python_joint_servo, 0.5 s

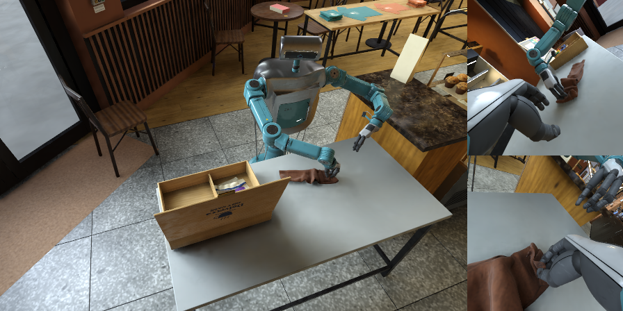R joints 85 7 -81 57 99 -67 -57, 558 26 25, 2 -9 -100, -17 98 -9, 2, tips 16 43 122, 21 61 124, 4 60 124. L joints 52 62 -37 112 98 -53 -31, 507 208 132, 14 -27 -95, -45 84 -31, 45, tips 15 -17 124, 21 -77 125, 4 -77 125. Torso joints 219. Base. Camera 1339 -750 1162, -68 21 -70, 31 95 -2
right.servo_j([1.490, 0.122, -1.420, 0.991, 1.729, -1.171, -0.998])
right.gripper.move(0.002)
right.move_thumb(0.016, 0.043, 0.122)
right.move_index(0.021, 0.061, 0.124)
right.move_middle(0.004, 0.060, 0.124)
left.servo_j([0.908, 1.087, -0.654, 1.948, 1.707, -0.932, -0.534])
left.gripper.move(0.045)
left.move_thumb(0.015, -0.017, 0.124)
left.move_index(0.021, -0.077, 0.125)
left.move_middle(0.004, -0.077, 0.125)
torso.move(0.219)
base.move(0.000, 0.000, 0.000)

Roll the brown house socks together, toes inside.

right.servo_j([1.558, 0.111, -1.433, 1.020, 1.705, -1.237, -0.917])
right.gripper.move(0.030)
right.move_thumb(0.015, 0.025, 0.124)
right.move_index(0.021, 0.069, 0.125)
right.move_middle(0.004, 0.069, 0.125)
